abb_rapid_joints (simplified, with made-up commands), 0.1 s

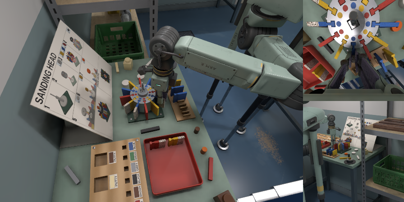R joints -52 101 80 109 76 96 -6, 685 -29 882, 0 -1 -100, -79 -61 1, 7. Torso joints 587. Base. Camera 939 286 1392, -34 -51 -79, -83 56 0
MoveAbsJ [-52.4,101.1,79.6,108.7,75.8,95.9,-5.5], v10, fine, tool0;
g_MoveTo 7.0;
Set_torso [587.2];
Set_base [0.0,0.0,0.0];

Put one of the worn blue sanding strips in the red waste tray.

MoveAbsJ [-52.3,101.8,78.7,108.2,74.8,96.6,-5.4], v40, fine, tool0;
g_MoveTo 0.1;
Set_base [-0.1,0.0,0.0];
